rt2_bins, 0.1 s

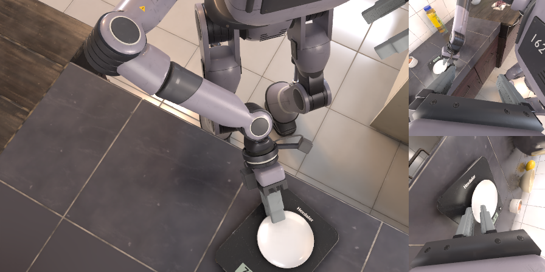R 562 -210 45, 72 6 -69, 69 6 72, 19. L 337 33 270, -1 -79 -61, -91 26 -33, 94. Camera 723 -406 1001, -35 10 -93, 28 96 0

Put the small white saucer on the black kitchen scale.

0 125 128 130 128 128 128 203 128 128 128 128 128 128 0
